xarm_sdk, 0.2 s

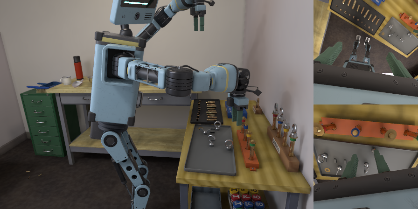R 512 -391 133, 1 0 -100, 0 -100 0, 40. L 453 26 536, 1 0 -100, 0 -100 0, 110. Base. Camera 71 -1334 558, 8 95 -31, 99 -10 -6
right.set_servo_cartesian([512.3, -390.9, 132.9, 179.8, -0.4, 0.1])
right.set_gripper_position(309)
left.set_servo_cartesian([452.9, 26.4, 536.2, -179.9, -0.5, 0.0])
left.set_gripper_position(850)
base.move(0.0, 0.0, 0.0)

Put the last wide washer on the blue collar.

right.set_servo_cartesian([490.7, -341.4, 116.9, 180.3, -0.2, 15.1])
left.set_servo_cartesian([453.3, 26.3, 536.3, -179.9, -0.5, 0.0])
base.move(0.0, 0.1, 0.0)
